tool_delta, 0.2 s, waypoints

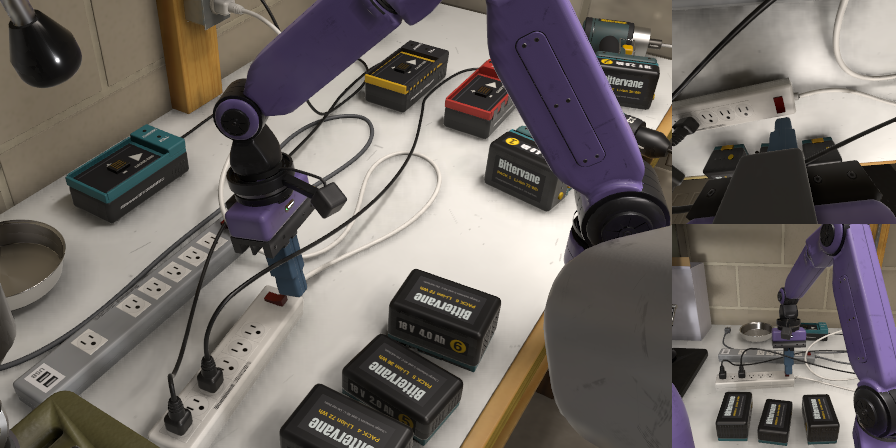R -48 584 625, 19 98 -9, 44 0 90, 0. Camera 649, 0 62 78, 100 0 0

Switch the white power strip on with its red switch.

R502500506500500499500
